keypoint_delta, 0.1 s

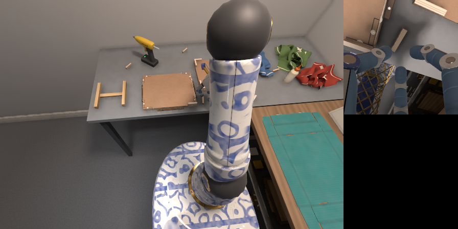R 175 636 476, -6 99 10, 100 6 -6, 29, tips 0 -22 147, 20 11 147, -19 11 147. Base. Head -6 60. Camera 703, 0 87 50, 100 0 0

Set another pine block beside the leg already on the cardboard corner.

R497525506504501500495500501t500500500i500500500m499500500
